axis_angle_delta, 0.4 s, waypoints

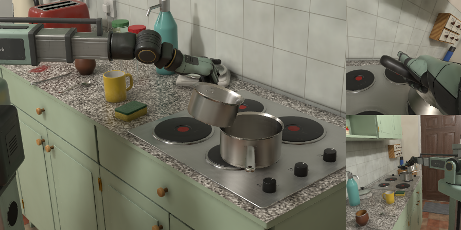R 164 -707 1056, 36 -23 -90, 4 -97 26, 0, tips 64 97 79, 22 49 85, 5 42 77, -11 42 73. Camera -1401 -820 1672, 90 12 -41, 12 -99 -4

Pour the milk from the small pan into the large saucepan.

position: -2.3 2.2 -0.5; rotation: 0.70 0.67 0.25 17.5; gripper: 0.0; thumb: 0.1 -0.1 0.1; index: 0.0 0.0 -0.3; middle: 0.0 0.1 -0.3; ring: 0.0 0.2 -0.1
